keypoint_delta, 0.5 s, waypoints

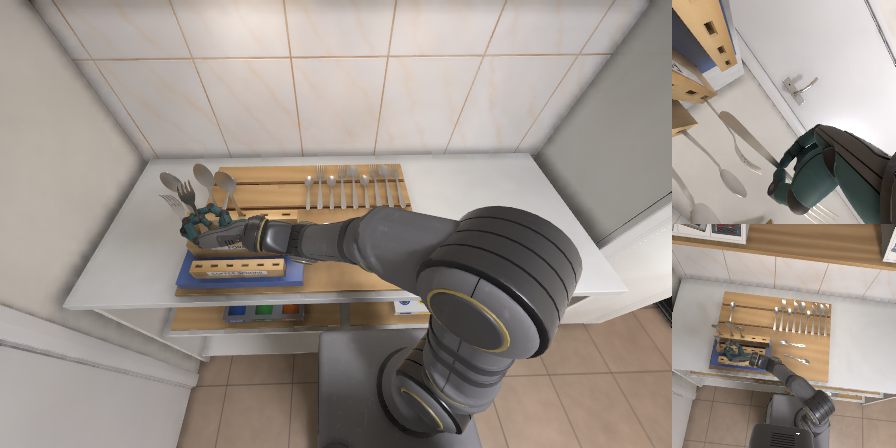R -259 371 308, -70 -15 70, -71 -2 -71, 0, tips 15 30 91, 15 46 92, 5 37 55. Base. Head -2 53. Camera 595, 0 80 60, 100 0 0

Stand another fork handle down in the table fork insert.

R501531512488477482490479480t500503499i500496498m500500501 B500500500
